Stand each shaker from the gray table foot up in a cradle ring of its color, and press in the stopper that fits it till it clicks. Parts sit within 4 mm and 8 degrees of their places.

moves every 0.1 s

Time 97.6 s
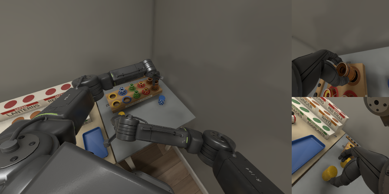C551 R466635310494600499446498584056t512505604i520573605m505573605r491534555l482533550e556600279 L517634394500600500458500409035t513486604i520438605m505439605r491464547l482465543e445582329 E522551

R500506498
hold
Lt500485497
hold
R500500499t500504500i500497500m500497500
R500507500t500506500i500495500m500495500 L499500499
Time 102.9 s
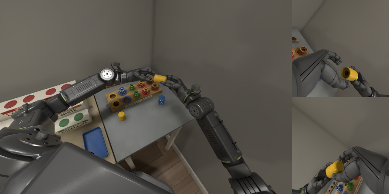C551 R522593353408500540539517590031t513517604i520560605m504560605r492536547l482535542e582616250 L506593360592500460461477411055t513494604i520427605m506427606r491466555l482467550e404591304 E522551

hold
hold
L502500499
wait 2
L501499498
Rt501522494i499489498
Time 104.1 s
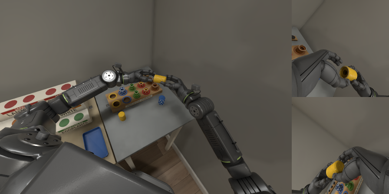C551 R522593353408500540539517590031t512517604i520560606m504560605r492536547l482535542e582616250 L509593359592497461462476411046t513490604i520431605m506431606r491466555l482467550e405592304 E522551

L517500490t500495500i500505500m500505500
L512499494i500505500m500505500
L508499496t500496500i500505500m500506500
Lt500496500i500505500m500506500
Lt500496500i500505500m500506500
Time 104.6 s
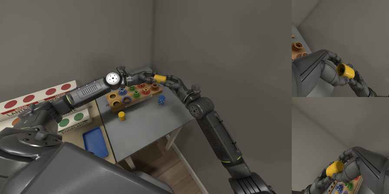C551 R522593353408500540539517590031t512517604i520560606m504560605r492536547l482535542e582616250 L513594357592496462462476411034t513485605i520438605m506438606r491466555l482467550e406593304 E522551

Lt500496500i500505500m500503500
Li500502500m500503499
Lt501488498i499505499m500506498r500500498l500500499
Lt501480495i499508498m499510496l501500498
Lt501479494i499509497r500500498
Lt501481496i499510498m499511497r500500498l501499498
Lt500485497i499508499m500509498r500500498l501500498
Li499508499r500500498
Lr500500498l500500498
Rt502517496i499492498m500492498 Lm500509497r500500498l500500498
Rt501506499i499497499m500497499 L500499498
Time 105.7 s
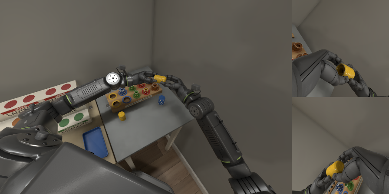C551 R522593353408500540539517590031t512517604i520560606m504560605r492536547l482535542e582616250 L513594357592496462462476411031t513483604i520440606m505439606r492466551l482467545e406593304 E522551

R502500497t500499500i500501500m500501500 L498499499r500500498l500500498
R509501492501499497500t500499500 L487500503
R514504486501496493500t500499500i500502500m500502500 L474502509502501502500
R498511484503492485500t500498500i500503500m500502500 L459507513508503509500r500499498l500499499
R474518485503487476500t501495500i500507500m500506500r500499502l500500501 L450512514514506517500
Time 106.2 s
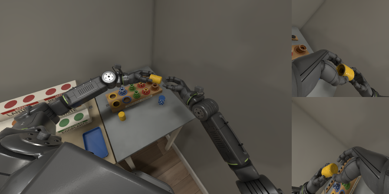C551 R525595350407506537537514592035t512515604i520562605m504562605r492536547l482535542e587614248 L506595359592500461462477410031t512484605i520440606m505440606r492466548l482467544e404593302 E522551

R453524487504484470500t501490500i500511500m500511500r500499505l500498504 L444516515519508524500t502483496e480472499
R444526488504482466500i500510500m501510500r500499504l500499503 L441519515521509527500t502481496i499509498m500510497r500499499l500499500
R442527488505482465500l501498505 L441520515522510529500t502479494i499510497m500511496
R442527487505482465500t500498500r500498503 L442520514523510529500t502478494m500512496l500499500
R442526486505482465500l501499503 L443520513523510529500r500499500
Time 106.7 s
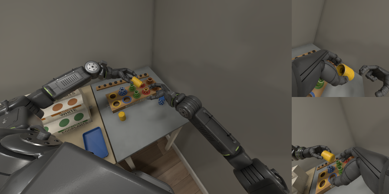C551 R503607345413547516516495599056t512505604i520574606m505574605r492534552l482533548e586609259 L482604366579544457457489410031t512483604i520440605m505440605r492464547l482465543e396581301 E522551

R441526486505482466500e472480541 L443521513523510529500
R440526487505482466500r500500502l500500501 L442521513523510530500
R440527487504482465500l500500501 L443522512523510530500
R441527487504482465500 L445523511523510530500
R443527486505482465500r500501501e449464541 L450525510523510529500
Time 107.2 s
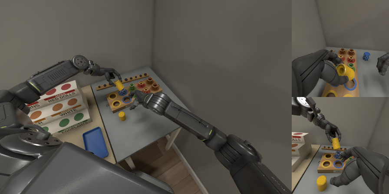C551 R479620340444583501486489598056t512505604i520574606m505574605r492533555l482533550e571600276 L458615372546583469447498415031t512483604i520440605m505440605r492464547l481465543e392573299 E522551

R452528488505482466500e450461537 L461531507523510529500t502485497i499507499m500508498
R465530491505483466500e451465529 L474537503522509529500
R479532495505483466500e453477517 L488541500521508527500t502482496i499508498m500509497
R489530497505484468500 L497538497518507523500t501484496i499508498
R495521498503488477500 L502526497512505516500
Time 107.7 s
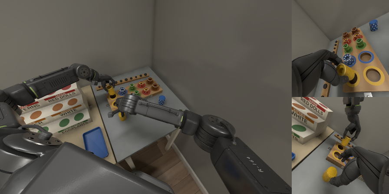C551 R467634337489599499458496591056t512505604i520574606m505574605r492534555l482533550e552589287 L446631375507600494437500422031t513483605i520440605m506440606r492464547l481465543e390571298 E522551

hold
Lm499508498
L501500499501501501500
hold
hold
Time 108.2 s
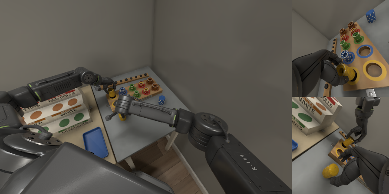C551 R466637337500600500453500588056t512505604i520574606m505574605r492534555l482533550e548587287 L446634375500600500435500424031t513484604i520440605m505440606r492464547l481465543e391572298 E522551

hold
R501507499t500505500i499496500m500495500e497509496 L501503498501500501500
R501515499e494516492 L502507498502500503500
R501521499t500505500i500496500m500495500e493518490 L502511498
R501521499t500504500i500496500m500495500 L502512498502500502500
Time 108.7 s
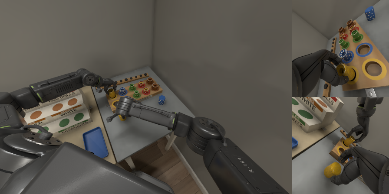C551 R466641337500600499453500588047t512510605i520570606m505569606r492534555l482533550e547591285 L446637375497600502434499424031t513484604i520440605m505440606r492464547l481465543e391573298 E522551

R501517499t500504500i500496500m500495500 L501513498
R500512499t500504500i500495500m500495500 L501513498
Rt500504500i500495500m500495500 L500511499
Rt500504500i500495500m500495500 L500508499
R501500498t500504500i500494500m500494500 L501505499
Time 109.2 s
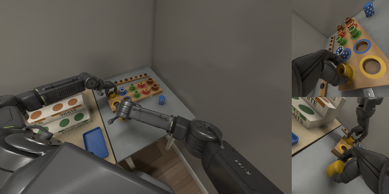C551 R466646337500600500453500588035t513515605i520563606m505562606r492534555l482533550e546593284 L446642375497600502434500424031t513484604i520440605m505440606r492464547l481465543e392576298 E522551

Rt500504500i500494500m500499500 L501503498
Rt500499500i500494500
Rt500505499i500498499m500497499
Rt501514497i499495498m500492497r500500498l500501499
Rt502518496i499494498m500491497l501500498
Rt502516497r500500497 L500499499
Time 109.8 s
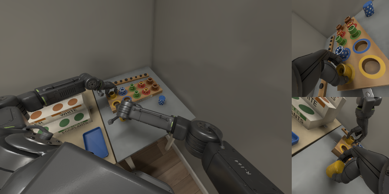C551 R466646337500600500453500588032t513516604i520560605m505560605r492534554l482533549e546593284 L446643375497600502435500424031t513483604i520440605m505440606r492464547l481465543e392577298 E522551

Rt501516497i499492499l501500498
Rr500500498l500500498
Rr500500498l500500498
Rt501517497i499492498r500500498l500500498
Rm499491498r499500498l500500498
Rt502518496r499500498 L500499499
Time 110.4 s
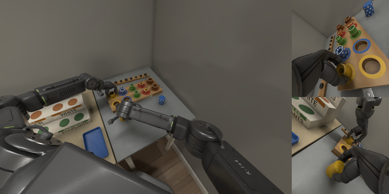C551 R466646337500600500453500588031t512516604i520560605m505560605r492533550l483533545e546593284 L446643375497600502435500424031t513483604i520440605m505440606r492464547l481465543e392577298 E522551

Ri499491498m500491497r500500498l500501498
Rt502519496r500501498
Rm500491497
Rt501520495l500501499
Rr500501499
Ri498490498m500490497
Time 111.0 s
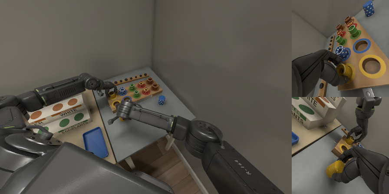C551 R466646337500600500453500588031t513516604i520559605m505560605r492535548l482535543e546593284 L446643375497600502435500424031t513483604i520440605m505440606r492464547l481465543e392577298 E522551

R501491499t502521495r500501499 Lt501492499i499504500m500504499
R501476499500501502500i499490497r500501499 L501498499t501500500i500501500m500501500
R502461499499504508500i499489497 Lt500501500i500499500m500499500
R503452499498509517500e522496503 L501497498t500501500i500498500m500498500
R509451501497513526500e534495503 L500489498499499498500t500501500i500497500m500497500
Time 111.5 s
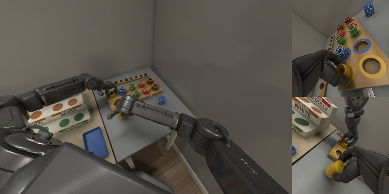C551 R467634337489599499458496591031t513516604i520559605m505560605r492536547l482535543e550592285 L446642375497600502435500424035t513486605i520438606m505438606r492464547l481465543e392577298 E522551

R517455502496516531500e546490503 L500475499497498496500t500502500i500497500m500497500
R530460504496517533500e556488500 L500463500492496490500t500508500i500492500m500491500r500502502l501501502
R543465506495517533500e561497490 L501457500486494483500t499509500i500490500m500490499r500502503l500501502
R553469509495517533500e562509478 L507457498481492476500m500492499r500502506l500502505
R558472510495517534500e557519468 L519458496478491472500l500501503
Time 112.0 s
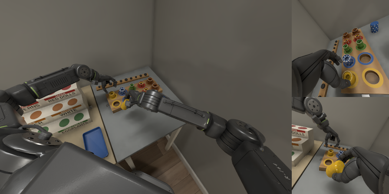C551 R479618340445584501485489598031t513516604i520559605m505560605r492536547l482535543e572590282 L447628375518598487441500420054t512494605i520428606m505427605r492466551l482467546e390571298 E522551

R560474511496517534500e549527460 L532461493477491470500t500501500
R561474511496517533500e541528457 L544464490477491470500r500500502l500500501
R561475511496517533500e535526457 L552466488477490470500r500500502l500500501
R561475511496517533500e530522458 L556468487477490470500
R560475510496517534500e524519460 L557469486477490470500l501500502
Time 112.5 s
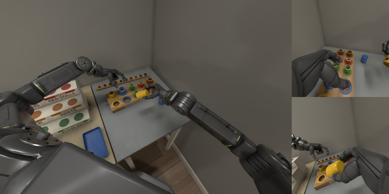C551 R503605345415550515514494599031t513516604i520559605m505560605r492536547l482535543e590600266 L467613370558572463451495413055t513495605i520427606m505426605r492466555l482467548e393576301 E522551

R559475510496517534500e518518462 L557469486477490470500r500500501
R558476510496517533500e513517465 L557469485477490471500
R556477510496517532500e507517469 L557470485477490471500
R541480510496515529500 L557470485477491471500e515522504
R517486512497513524500 L556472485478491471500e517523504
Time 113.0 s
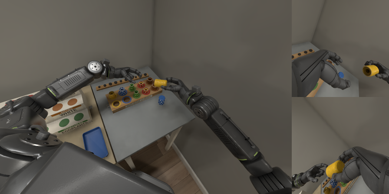C551 R524595350406510534535511593031t513516604i520559605m505560605r492536547l482535543e595607252 L491599365585528456459483410055t513495605i520427606m505426605r492466556l482467550e398584303 E522551

R499492511498509517500 L551476485480492475500
R493497507 L544484485485493480500
L532491487490495487500
R499500500500501501500 L519496491
L509498495498499497500
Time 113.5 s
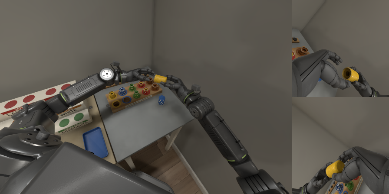C551 R522594353408500539539517591031t513516604i520559605m505560605r492536547l482535543e587613251 L506593360592500460462476411055t513495605i520427606m505426605r492466556l482467550e404591303 E522551

hold
hold
hold
hold
Le506510498
Le511521493
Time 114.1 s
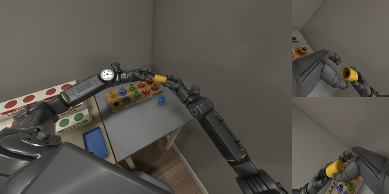C551 R522594353408500540539517591031t513516604i520559605m505560605r492536547l482535543e587613251 L507593360592500460461476411055t513495605i520427606m505426605r492466556l482467550e404592303 E522551

Le518531489
Le523536487
Le525534488
hold
hold
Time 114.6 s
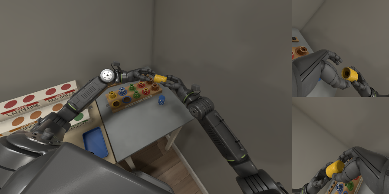C551 R522593353408500539539517591031t513516604i520559605m505560605r492536547l482535543e587613251 L507593360592500460461476411055t513495605i520427606m505426605r492466556l482467550e412605298 E522551

hold
hold
L508500495t500497500i500502500m500503500
L515501491500501499500t500495500i500504500m500505500
L520501489
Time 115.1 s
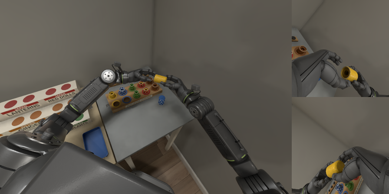C551 R522593353408500539539517591031t513516604i520559605m505560605r492536547l482535543e587613251 L508593359592499460461476411052t513493605i520428606m505429605r492466556l482467550e413606298 E522551

L519500490t500496500i500504500m500505500
L514500493t500496500i500505500m500505500
L508499496t500496500i500505500m500505500
L504500497t500496500i500505500m500505500
Lt500496500i500506500m500505500
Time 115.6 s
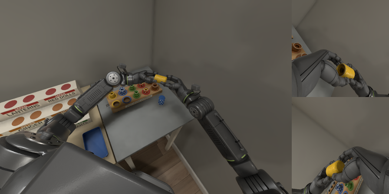C551 R522593353408500539539517591031t513516604i520559605m505560605r492536547l482535543e587613251 L514593357591499460460477411039t513487605i520435606m505436605r492466556l482467550e415607299 E522551

Lt500496500i500506500m500505500
Lt500496500i500506500m500505500
Li500502499m500501499
Lt501489498i499505498m500505498r500500498l500500499
Lt501481495i499509497m500508497l500500498
Lt501479494i499511498m500510497r500500497
Lt501479495i499512498m500511497l500500498
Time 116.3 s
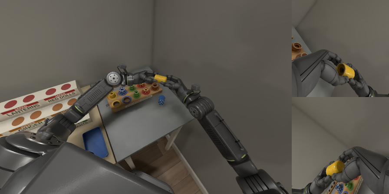C551 R522593353408500539539517591031t513516605i520559605m505560605r492536547l482535543e587613251 L514594357591499460460477411031t513483604i520440605m505439605r492466553l482467548e415607299 E522551

Lr500500498l501500498
Rt501511498i499495499m500495498 L500499499r500500498
R501499498t501500500i500500501m500499500 L499499499r500500498l500500498
R508500496500500499500t500499500i500501500m500501500 L493499501
R520501492499500497500t500499500i500502500m500502500 L481500506t502479494r500500498l500500498
R524507493497499490500t500499500m500502500 L468504508504501505500
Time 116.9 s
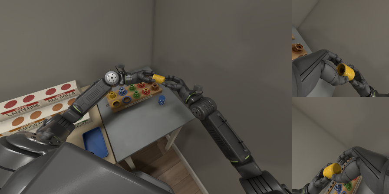C551 R526594352408502540539517590035t513514605i520561606m505561606r492536547l482535543e589612250 L510594358591499460461476411031t513483604i521440605m505440605r492466550l482467545e415606298 E522551

R518516500494498480500t500498500i500504500m500505500r500500501l500500501 L457509507510504513500r500500498l500499498
R507524509491496471500t500493500i500509500m500509500r500500503l500500502 L452514504516506521500
R500529515490496465500t500488500i500514500m500513500r500499503l500499503 L449518501520508526500
R497530517489496463500t500491500r500498506l500498505e504468536 L448520500521508528500r500499499l500499499
R496530516489496462500r500499504l500499503 L448521499522509529500
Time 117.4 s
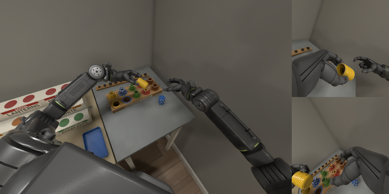C551 R528606356416544532541511591059t512504605i520575606m505574606r492534551l482533547e596602257 L490602360582536456459485410031t513483604i521440605m505440605r492466548l482465543e404598297 E522551

R496529516489496462500l500500503 L449521498522509530500
R496530516489496462500r500500502l501500501 L450521497522509530500
R495530517489496462500l501499502 L451521497522509530500i498511497r499499499
R495531517488496463500r500500502l500500501 L451522497522509529500
R494531515488496463500l500500501 L452523496522509529500
